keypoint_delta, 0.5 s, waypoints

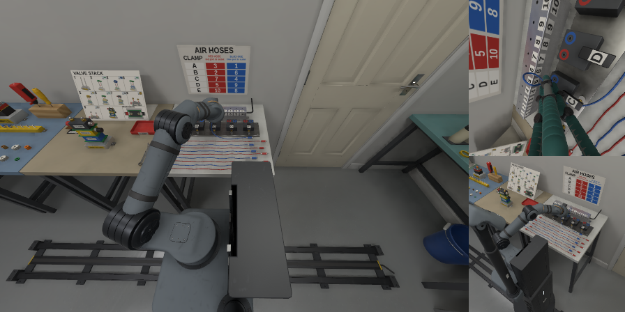R -103 603 777, -2 69 72, 85 39 -36, 15. Base. Head -89 52. Camera 1543, 0 79 62, 100 0 0

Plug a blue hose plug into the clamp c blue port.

R500513500513507494489496504 B500500500 E501500
